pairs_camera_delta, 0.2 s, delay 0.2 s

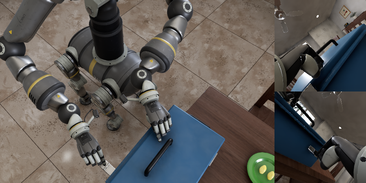R -109 231 770, 40 87 28, 39 11 -91, 0, tips 18 36 68, 15 37 104, 5 37 62, -8 34 55, -19 32 50. L 69 146 753, 24 92 30, -27 -24 93, 0, tips 18 -37 67, 14 -44 106, 5 -37 62, -8 -34 56, -19 -33 50. Camera 869, 0 -52 -86

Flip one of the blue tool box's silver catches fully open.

R: position x=+0 y=+4 z=+3 rotation rx=+0.3 ry=-0.1 rz=+0.1 thumb thumb_x=+0 thumb_y=+1 thumb_z=+0 index index_x=-1 index_y=+3 index_z=+1 middle middle_x=+0 middle_y=+0 middle_z=+0 ring ring_x=+0 ring_y=+0 ring_z=+0 little little_x=+0 little_y=+0 little_z=+0 | L: position x=+3 y=+7 z=+10 rotation rx=+1.0 ry=-0.2 rz=-0.3 thumb thumb_x=+0 thumb_y=-1 thumb_z=+0 index index_x=+2 index_y=+13 index_z=-5 middle middle_x=+0 middle_y=+0 middle_z=+0 ring ring_x=-1 ring_y=+0 ring_z=+0 little little_x=+0 little_y=+0 little_z=+0
